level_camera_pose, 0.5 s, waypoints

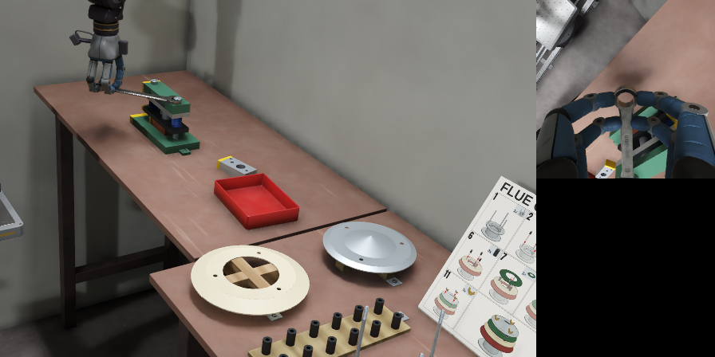R -334 671 1719, 1 100 0, 16 0 99, 20, tips 18 -18 130, 18 19 130, -18 14 129, -18 -13 129. Camera 1650, 5 45 89, 99 -10 0
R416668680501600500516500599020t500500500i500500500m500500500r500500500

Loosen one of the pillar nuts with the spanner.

R417668664500600500483500599005t500519486i500470477m500474482r500525484
